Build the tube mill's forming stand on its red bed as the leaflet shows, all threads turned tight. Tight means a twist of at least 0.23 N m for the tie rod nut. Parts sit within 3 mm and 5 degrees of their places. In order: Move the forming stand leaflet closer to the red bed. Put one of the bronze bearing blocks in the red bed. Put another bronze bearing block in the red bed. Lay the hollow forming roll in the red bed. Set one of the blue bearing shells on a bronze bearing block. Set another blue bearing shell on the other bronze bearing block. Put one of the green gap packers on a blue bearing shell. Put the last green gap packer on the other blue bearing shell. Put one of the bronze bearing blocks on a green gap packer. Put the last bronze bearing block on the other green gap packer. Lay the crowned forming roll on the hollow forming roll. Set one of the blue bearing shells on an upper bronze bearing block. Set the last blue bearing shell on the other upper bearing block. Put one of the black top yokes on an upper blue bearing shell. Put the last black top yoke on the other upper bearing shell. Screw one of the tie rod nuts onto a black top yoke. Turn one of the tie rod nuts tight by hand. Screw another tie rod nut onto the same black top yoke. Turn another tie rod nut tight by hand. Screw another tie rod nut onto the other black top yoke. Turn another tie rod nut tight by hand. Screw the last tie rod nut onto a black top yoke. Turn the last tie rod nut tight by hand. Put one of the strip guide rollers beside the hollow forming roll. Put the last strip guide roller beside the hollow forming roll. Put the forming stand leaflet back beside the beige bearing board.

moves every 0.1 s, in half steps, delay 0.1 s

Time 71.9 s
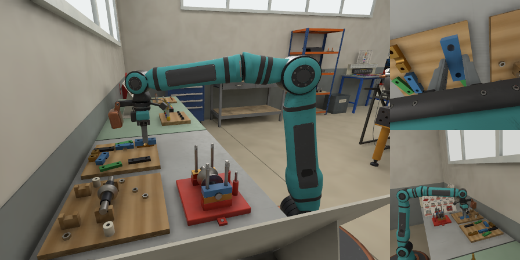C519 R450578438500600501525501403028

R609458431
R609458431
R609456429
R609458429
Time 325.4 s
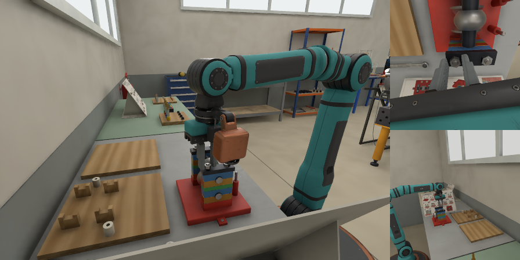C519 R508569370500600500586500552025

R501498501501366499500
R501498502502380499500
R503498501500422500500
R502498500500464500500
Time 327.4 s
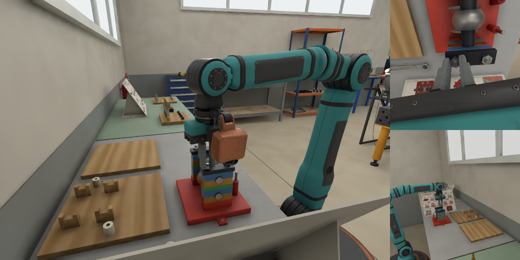C519 R508569370500600500595500530016

R500498500500634502500
R500498500500634502500
R500498500500634502500
R500498500501634502500
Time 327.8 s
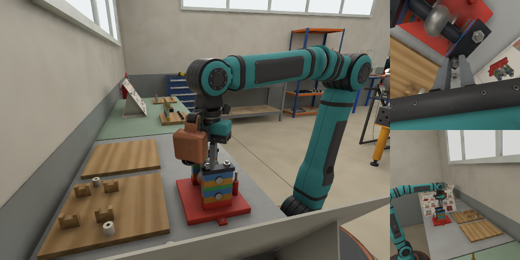C519 R508569370501600500587499450016

R500498500501634502500
R499498501501634501500
R499498502502634501500
R499498502501634503500
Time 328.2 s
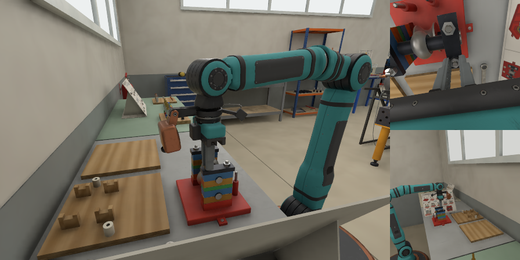C519 R508570370501600500521500402016

R500498502502634502500
R500498502502634502500
R499498503503634501500
R499498503501634502500
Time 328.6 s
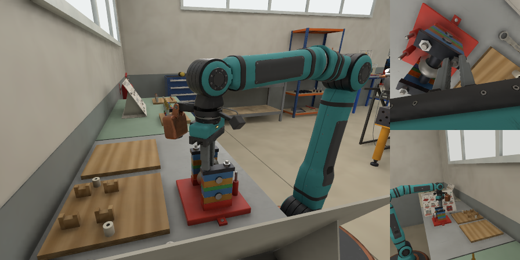C519 R508570370500600500442500418016

R500498503501634502500
R500498503502634501500
R501498503502634501500
R500498502502634500500
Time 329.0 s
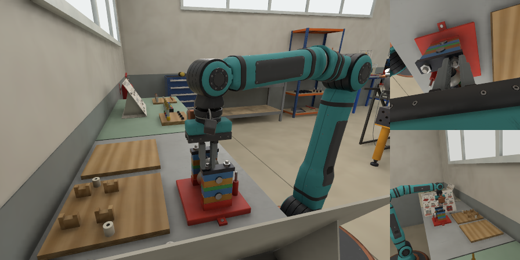C519 R508570369500600500401500488016

R500498502500626500500
R500498502500588500500
R501498502500544500500
hold
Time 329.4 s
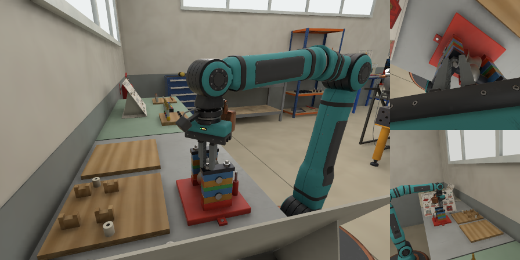C519 R508570370500600500415500553016

hold
hold
R501498502500500500510
R501498502500500500509
hold
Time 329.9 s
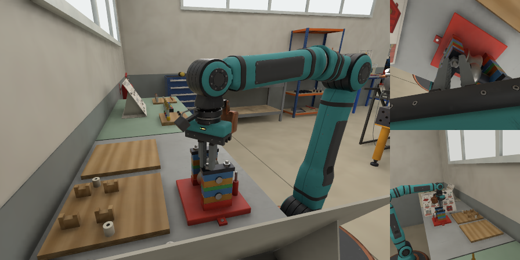C519 R508570370500600500417500555020

hold
R501498502500492500500
R501498502500452500500
R501498502500408500500
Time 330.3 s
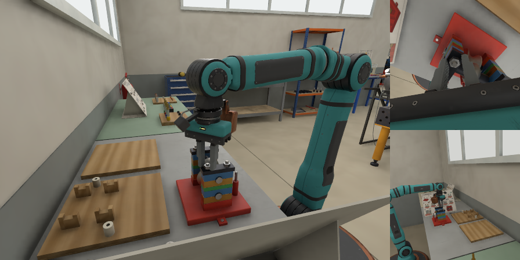C519 R507570370500600500415500552025

R503498501500378500500
R503498501500368500500
R502498502500366500500
R502496500500366500500
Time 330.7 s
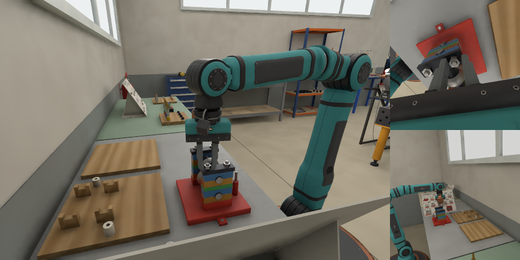C519 R507570370500600500402501483025

R502496501499366502500
R502498501499366502500
R503498503500366500500
R503498500500366500500
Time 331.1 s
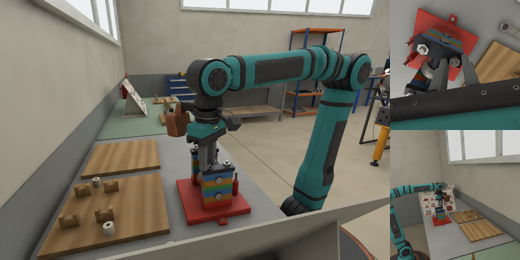C519 R507570370500600500446500416025

R503498501500366500500
R502498501500366500500
R502498502500366500500
R502498500500366500500
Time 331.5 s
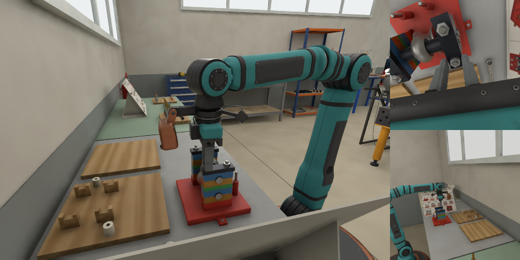C519 R508570370500600501526501404025

R502498501498366499500
R502498501498366499500
R501498501499366499500
R501498502500366500500
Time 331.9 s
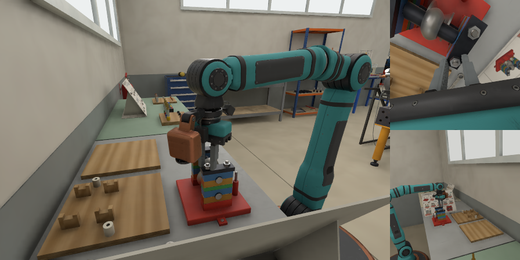C519 R508570370500600500589500454025

R501498502500366500500
R502498502500366500500
R502498500500366500500
R502498501500366500500
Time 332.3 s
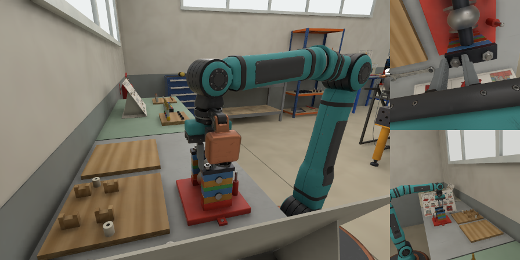C519 R507570370500600500594500535025

R502498501501366498500
R502498501501366498500
R501498502502370499500
R503498501500404500500
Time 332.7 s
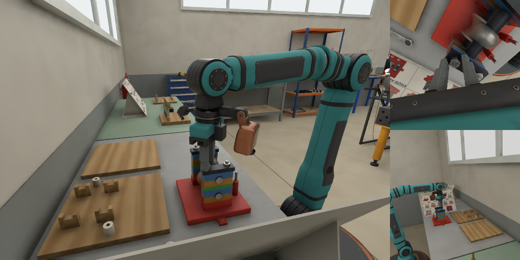C519 R507570370500600500537500593025

R502498499500448500500
hold
hold
hold
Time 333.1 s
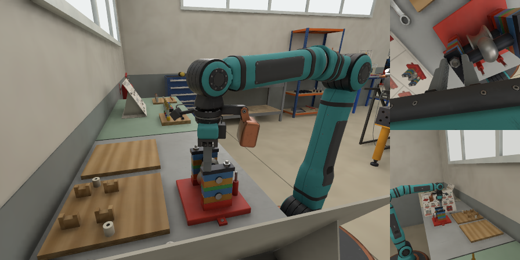C519 R507570370500600500505500600025

R502498502500502500475
hold
hold
hold
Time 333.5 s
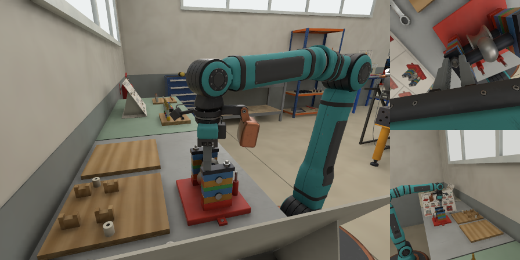C519 R507570370500600500506500600016

R502498502500502500500
R502498502500536500500
R502498502500582500500
R502498502500618500500
R502498501500630500500
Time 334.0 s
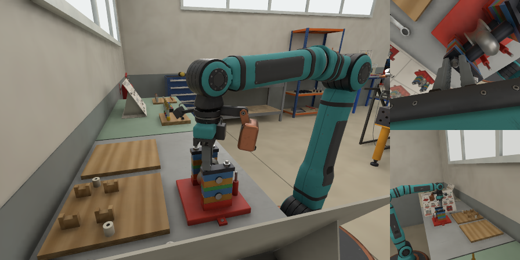C519 R507570370500600500535500594016

R501498502500632500500
R501498502500634500500
R502498501499634502500
R502498501501634503500
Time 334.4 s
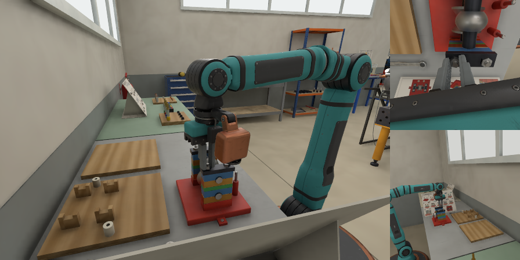C519 R508570370501600500593499538016

R500498500499634502500
R500498500500634502500
R500498500500634502500
R500498500501634502500
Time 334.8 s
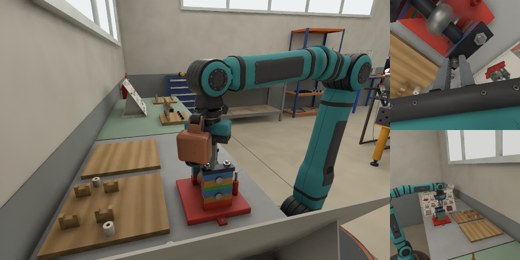C519 R508570370501600500590499457016

R500498500501634502500
R500498500501634501500
R499498502502634501500
R499498502501634503500
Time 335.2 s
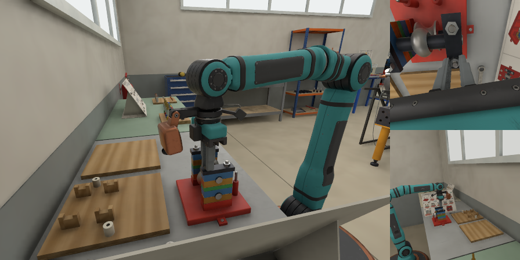C519 R508570370501600500529500404016

R500498502502634502500
R500498502502634502500
R498498502502634502500
R499498503503634501500
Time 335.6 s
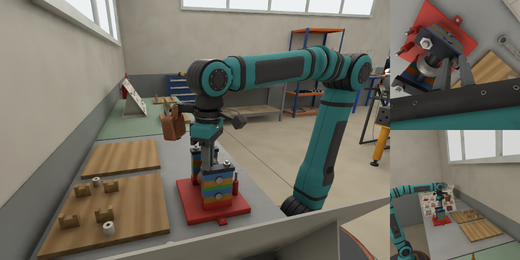C519 R508570370500600499449500414016

R500498503501634502500
R500498503501634501500
R501498503502634501500
R499498502502634501500
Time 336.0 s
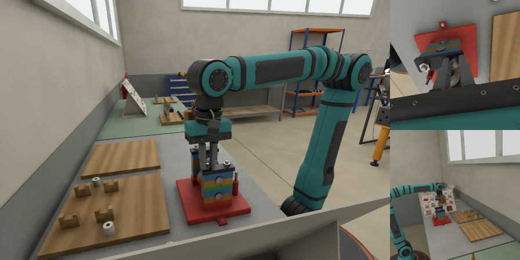C519 R508570369500600500402500480016

R500498502500634500500
R500498502500606500500
R501498504500560500500
R501498502500522500500
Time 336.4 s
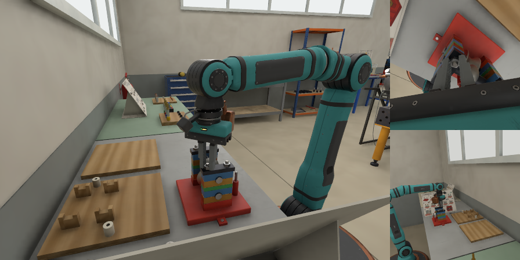C519 R508570370500600500414500551016

hold
hold
R501498502500500500510
R501498502500500500509
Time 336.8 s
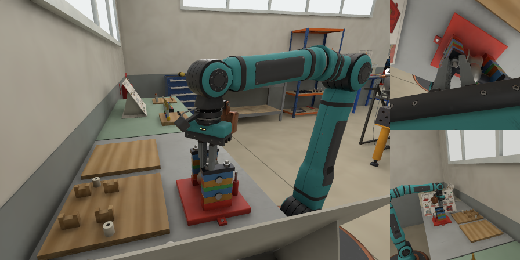C519 R508570370500600500417500555016

hold
R502496503500498500500
hold
R501498502500470500500
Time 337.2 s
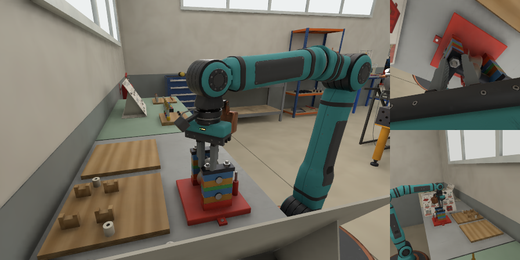C519 R507570370500600500416500555025

R503498501500426500500
R502498499500388500500
R503498501500372500500
R502498502500366500500
